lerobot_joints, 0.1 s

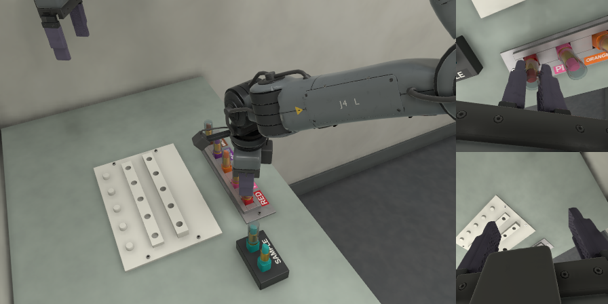R joints 28 -14 -26 69 2 -99 27, 534 23 264, 0 0 -100, 0 -100 0, 94. L joints -36 28 -23 109 -16 -63 -129, 140 217 64, 1 -1 -100, 3 -100 1, 19. Torso joints 677. Base. Camera 108 760 668, 9 -72 -69, -99 -11 -1
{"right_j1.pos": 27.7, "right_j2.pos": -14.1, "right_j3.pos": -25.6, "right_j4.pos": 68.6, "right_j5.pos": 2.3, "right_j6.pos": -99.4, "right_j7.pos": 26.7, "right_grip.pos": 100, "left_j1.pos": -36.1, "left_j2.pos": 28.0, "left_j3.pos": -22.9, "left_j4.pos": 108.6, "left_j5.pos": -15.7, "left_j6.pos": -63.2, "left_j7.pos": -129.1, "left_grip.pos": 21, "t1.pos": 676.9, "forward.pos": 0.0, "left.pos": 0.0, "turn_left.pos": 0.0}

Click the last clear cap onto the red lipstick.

{"right_j1.pos": 27.7, "right_j2.pos": -14.0, "right_j3.pos": -25.6, "right_j4.pos": 68.9, "right_j5.pos": 2.3, "right_j6.pos": -99.7, "right_j7.pos": 26.7, "right_grip.pos": 100, "left_j1.pos": -35.5, "left_j2.pos": 27.8, "left_j3.pos": -23.5, "left_j4.pos": 107.3, "left_j5.pos": -15.4, "left_j6.pos": -63.1, "left_j7.pos": -129.2, "left_grip.pos": 0, "t1.pos": 675.6, "forward.pos": 0.0, "left.pos": 0.0, "turn_left.pos": 0.0}
